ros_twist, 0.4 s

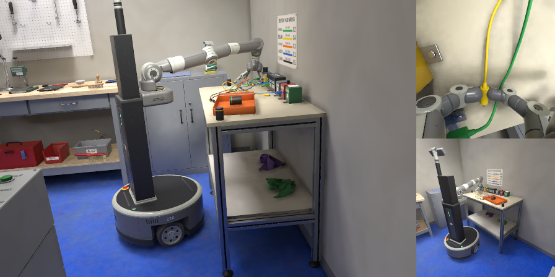R 799 93 865, -12 8 -99, -82 55 14, 6, tips 0 -17 157, 30 126 155, 0 12 159, -30 126 156. Base. Camera -406 -2128 1274, 33 89 -30, 93 -37 -8

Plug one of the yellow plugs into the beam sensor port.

twist: {linear: {x: -0.013, y: -0.007, z: 0.062}, angular: {x: 0.00, y: 0.00, z: 0.00}}
gripper: {position: 0.000}
thumb: {thumb_x: 0.000, thumb_y: 0.000, thumb_z: 0.000}
index: {index_x: 0.000, index_y: 0.000, index_z: 0.000}
middle: {middle_x: 0.000, middle_y: 0.000, middle_z: 0.000}
ring: {ring_x: 0.000, ring_y: 0.000, ring_z: 0.000}
cmd_vel: {linear: {x: 0.000, y: 0.000}, angular: {z: 0.000}}
